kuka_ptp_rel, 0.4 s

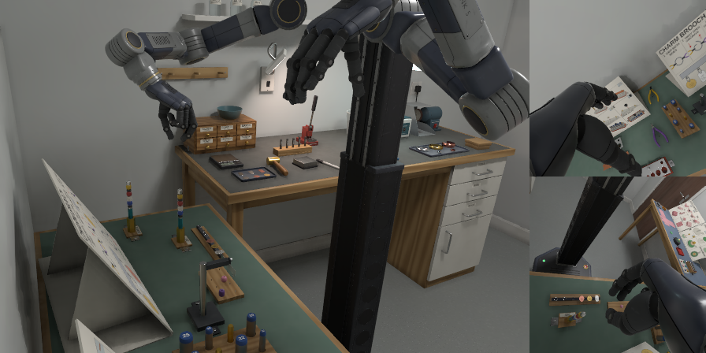R joints 25 68 -78 66 101 -104 -107, 444 -103 312, 0 0 -100, -87 50 0, 18, tips 15 30 124, 24 63 125, 6 64 125, -10 40 66, -21 39 60. L joints 87 68 -44 110 74 -103 6, 383 421 514, 0 0 -100, -100 0 0, 96, tips 15 12 123, 21 -106 124, 4 -106 125, -13 -107 122, -28 -104 102. Torso joints 818. Base. Camera 753 922 617, -45 -82 -36, -88 47 5

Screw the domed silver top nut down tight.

R: PTP_REL {A1 -9.72, A2 -1.30, A3 -6.51, A4 -10.66, A5 -6.14, A6 -3.20, A7 -25.60}
R: GRIP(18.4)
L: PTP_REL {A1 -0.04, A2 0.14, A3 0.09, A4 -0.06, A5 0.10, A6 -0.07, A7 0.06}
SET_torso({t1 -0.8})
